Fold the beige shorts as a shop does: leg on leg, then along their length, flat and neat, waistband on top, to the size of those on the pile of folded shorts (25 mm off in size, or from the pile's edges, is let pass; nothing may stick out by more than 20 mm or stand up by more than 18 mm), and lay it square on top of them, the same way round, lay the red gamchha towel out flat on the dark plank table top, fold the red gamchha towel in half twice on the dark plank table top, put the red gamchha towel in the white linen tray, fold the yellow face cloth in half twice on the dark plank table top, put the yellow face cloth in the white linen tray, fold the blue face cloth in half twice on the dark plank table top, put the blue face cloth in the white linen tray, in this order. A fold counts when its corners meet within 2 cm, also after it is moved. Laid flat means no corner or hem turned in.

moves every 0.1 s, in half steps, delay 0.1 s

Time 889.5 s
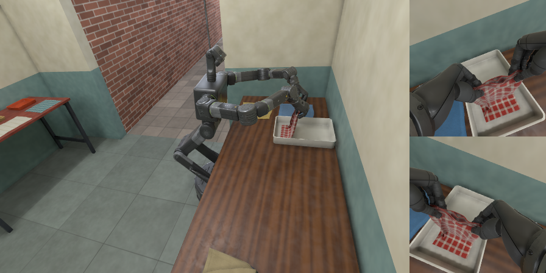C535 R626694557498591540594516470001t515535626i522551626m501551627r488544620l473549610e536652503 L634694583474591469406484530001t515464626i521447626m501450626r488453621l472451609e593669676

R527532491501500502500 L527532491501500502500
R523526493 L523526493
R515520495 L515518495
R508508498500500500500 L508508498
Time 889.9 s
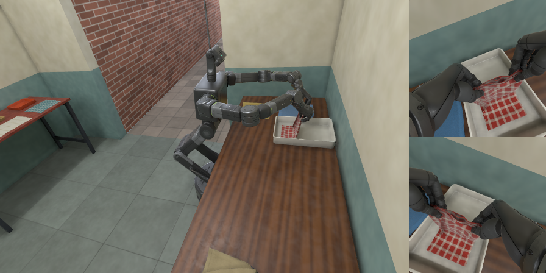C535 R632701555496591541594517470001t515535626i522550626m501551627r488544620l473549610e539656506 L640701581473591469406483530001t515464626i521447626m501450626r488453621l472451609e593671672

R500502500 L500502500
hold
hold
hold
